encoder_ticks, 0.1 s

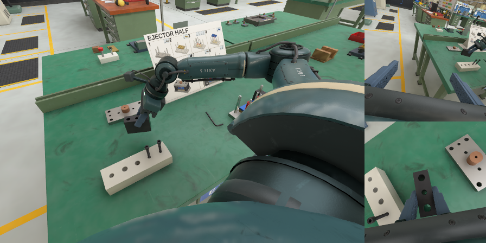R joints 73 69 -82 110 -90 53 -15, 478 -244 96, 32 43 -85, 80 -61 -1, 30. L joints -30 31 76 133 -66 83 -35, 278 390 265, 79 -53 -32, -56 -83 0, 110. Torso joints 385. Base. Head -46 45. Camera 87 -58 495, 49 -50 -71, -72 -70 0
2876,2838,1116,3301,1023,2654,1877,30,1705,2401,2915,3562,1295,2990,1654,110,385,0,0,2048,1528,2561

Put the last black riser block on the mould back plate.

2870,2952,1131,3375,1016,2640,1933,0,1705,2399,2916,3562,1295,2992,1652,110,386,0,0,2048,1529,2561
